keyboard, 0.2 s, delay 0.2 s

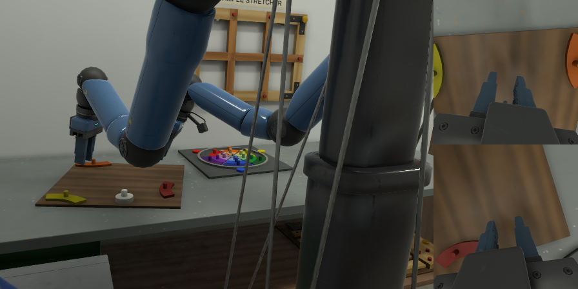R -155 329 1113, -37 93 5, 12 0 99, 28. L -366 331 1042, -17 99 4, 19 0 98, 28. Base. Camera 409, 1 26 97, 100 -4 0

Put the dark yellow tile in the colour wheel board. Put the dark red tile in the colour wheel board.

R> a1 s1 L> a13 s7 e4
